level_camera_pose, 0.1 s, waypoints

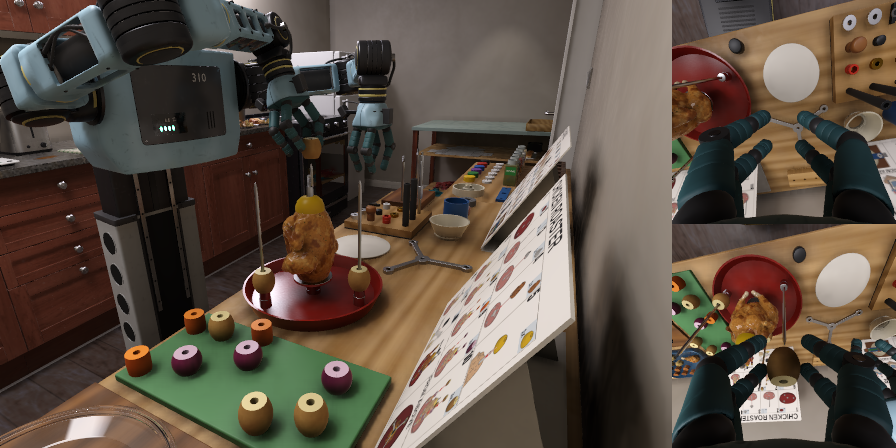R -67 118 795, 30 93 -23, 61 0 79, 35, tips 18 -25 131, 19 26 131, -19 26 132, -19 -26 132. L 77 176 871, 0 100 0, 65 0 76, 27, tips 18 21 131, 19 -22 131, -19 -21 131, -19 21 131. Base. Camera 1197, -1 34 94, 100 2 0
R483530449530593477561500579035t500500500i500500500m500500500r500500500 L519544468500600500565500576027t500500500i500500500m500500500r500500500 B500500500

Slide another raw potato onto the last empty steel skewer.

R483537449530593477560501580035m500496499r500504499 L519544468500600499565501576027i500501500
